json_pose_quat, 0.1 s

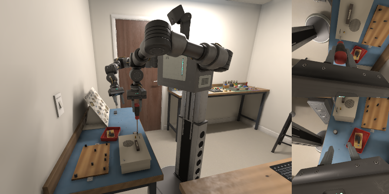R 424 -250 213, -4 57 -82, 100 7 0, 44. L 413 -6 237, 0 -1 -100, 93 -38 0, 29. Base. Camera 762 637 518, -52 -81 -27, -84 54 0
{"right": {"position": [0.424, -0.250, 0.213], "rotation": [0.217, -0.651, -0.698, -0.203], "gripper": 0.044}, "left": {"position": [0.413, -0.006, 0.237], "rotation": [0.003, 0.830, 0.558, -0.003], "gripper": 0.029}, "base": [0.000, 0.000, 0.000]}

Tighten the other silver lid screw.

{"left": {"position": [0.413, -0.005, 0.237], "rotation": [0.004, 0.634, 0.773, -0.001], "gripper": 0.001}}
